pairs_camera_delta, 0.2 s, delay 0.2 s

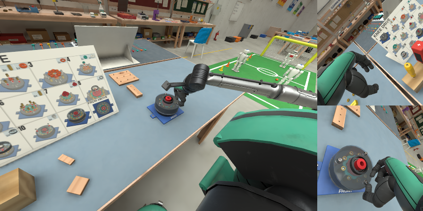R 99 -17 570, 4 71 70, -21 -68 71, 9, tips 18 29 107, 18 64 108, 7 43 74, -10 40 66, -22 39 60. L -480 88 -30, -20 60 77, 33 78 -53, 40, tips 15 -19 125, 23 -75 126, 6 -74 125, -10 -41 66, -21 -39 60. Base. Head -42 33. Camera 1231, 14 -73 -66

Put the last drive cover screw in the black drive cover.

R: position x=-3 y=+10 z=+5 rotation rx=-0.3 ry=+1.5 rz=+1.3 grip=+1 thumb thumb_x=+0 thumb_y=+0 thumb_z=+0 index index_x=+0 index_y=+0 index_z=+0 middle middle_x=+0 middle_y=+1 middle_z=-1 ring ring_x=+0 ring_y=+0 ring_z=+0 little little_x=+0 little_y=+0 little_z=+0 | L: position x=+0 y=+0 z=+0 grip=-1 thumb thumb_x=+0 thumb_y=+0 thumb_z=+0 middle middle_x=-1 middle_y=+0 middle_z=+0 ring ring_x=+0 ring_y=+0 ring_z=+0 little little_x=+0 little_y=+0 little_z=+0 | base forward=+0 left=+0 turn_left=+0.0
